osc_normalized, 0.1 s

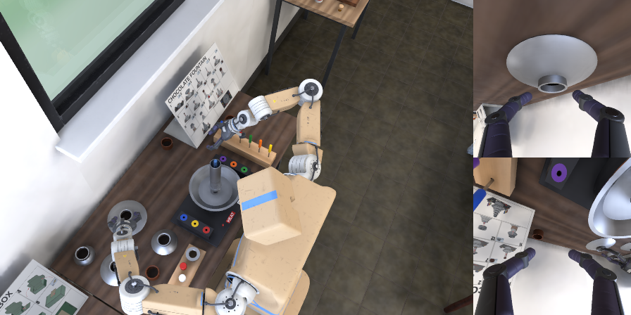R 450 -300 198, 58 27 -77, -42 91 0, 54, tips 0 -36 146, 0 35 146. L 604 130 56, 50 -51 -71, 71 70 0, 66, tips 0 42 146, 0 -41 147. Base. Camera -33 489 1647, 20 -46 -87, -87 -48 5

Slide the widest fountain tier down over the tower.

[0.000, 0.000, 0.000, 0.000, 0.000, 0.000, 0.14, 0.000, 0.000, 0.000, 0.000, 0.000, 0.000, 0.021, -0.010, -0.034, 0.000, 0.000, 0.000, 0.09, 0.000, -0.019, 0.000, 0.000, 0.007, 0.000, 0.000, 0.000, 0.000]
